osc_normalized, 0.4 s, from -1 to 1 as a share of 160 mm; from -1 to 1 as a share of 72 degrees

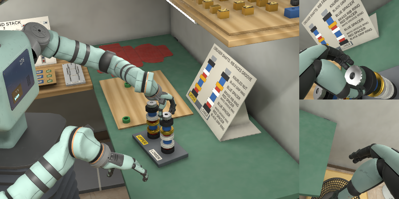R 440 -221 1057, 0 35 -94, 100 0 0, 81, tips 13 -10 103, 18 89 104, 3 90 105. L 514 214 988, 0 1 -100, -56 -83 -1, 46, tips 13 -10 104, 20 -69 106, 6 -68 106. Base. Camera 643 -1045 1765, -13 86 -49, 99 12 -6

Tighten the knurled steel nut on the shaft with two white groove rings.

[0.000, 0.000, 0.000, 0.000, 0.000, 0.000, -1.00, 0.000, 0.000, 0.000, 0.000, 0.000, 0.000, 0.000, 0.000, 0.000, 0.001, -0.004, 0.003, -0.002, 0.001, -0.006, 0.10, 0.002, -0.030, 0.000, 0.001, 0.025, 0.000, 0.000, 0.041, 0.000, 0.000, 0.000, 0.000]
